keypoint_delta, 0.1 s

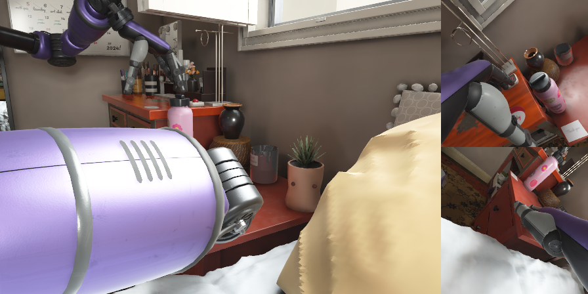R -16 411 559, 11 98 19, -14 -18 97, 52, tips 97 182 130, 47 251 169, 8 269 178, -30 254 170, -69 215 149. L -240 56 1156, 0 100 0, -86 0 -50, 168, tips 26 19 216, 37 -182 218, 7 -183 219, -22 -184 213, -49 -181 180. Camera 981, 0 23 97, 100 0 0

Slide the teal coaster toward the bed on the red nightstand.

R500508497497496498502509470t500500500i500496504m501488512 L500500500
